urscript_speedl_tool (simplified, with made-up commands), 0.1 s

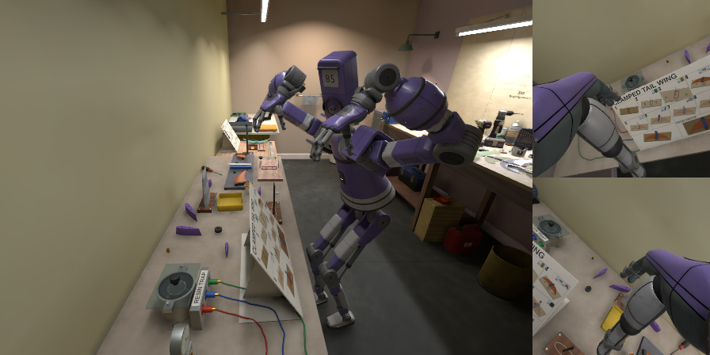R 18 234 997, 0 100 0, -96 0 -27, 96, tips 15 -12 123, 24 105 124, 6 106 125, -10 41 66. L 190 224 651, 0 100 0, 96 0 27, 96, tips 15 12 123, 21 -106 124, 4 -106 125, -13 -107 122. Base. Camera 698, 0 42 91, 100 -1 0

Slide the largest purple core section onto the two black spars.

right: speedl(in_tool([0.000, 0.000, 0.000, 0.00, 0.00, 0.00]), a=5)
right: rq_move(0)
right: set_thumb([0.000, 0.000, 0.000])
right: set_index([0.000, 0.000, 0.000])
right: set_middle([0.000, 0.000, 0.000])
right: set_ring([0.000, 0.000, 0.000])
left: speedl(in_tool([0.000, 0.000, 0.000, 0.00, 0.00, 0.00]), a=5)
left: rq_move(0)
left: set_thumb([0.000, 0.000, 0.000])
left: set_index([0.000, 0.000, 0.000])
left: set_middle([0.000, 0.000, 0.000])
left: set_ring([0.000, 0.000, 0.000])
set_base([0.142, 0.003, 0.46])
